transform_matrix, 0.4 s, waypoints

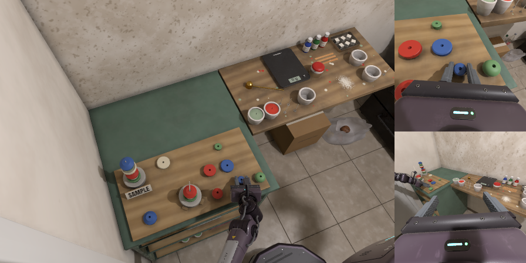R 313 -480 1127, 79 58 -22, 60 -80 2, 110. L 522 121 880, 72 -32 -62, -40 -92 0, 31. Base. Camera 245 452 2033, 42 -20 -88, -42 -91 0
right matrix: 0.158 0.597 0.786 0.313 0.148 -0.802 0.579 -0.480 0.976 0.025 -0.215 1.127; gripper: 0.110
left matrix: 0.568 -0.403 0.718 0.522 -0.246 -0.915 -0.320 0.121 0.786 0.005 -0.619 0.880; gripper: 0.031
base: 0.000 0.000 0.000

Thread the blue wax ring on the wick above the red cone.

right matrix: 0.159 0.597 0.786 0.313 0.150 -0.802 0.579 -0.480 0.976 0.026 -0.217 1.127
left matrix: 0.568 -0.403 0.718 0.522 -0.246 -0.915 -0.319 0.121 0.785 0.005 -0.619 0.884; gripper: 0.000
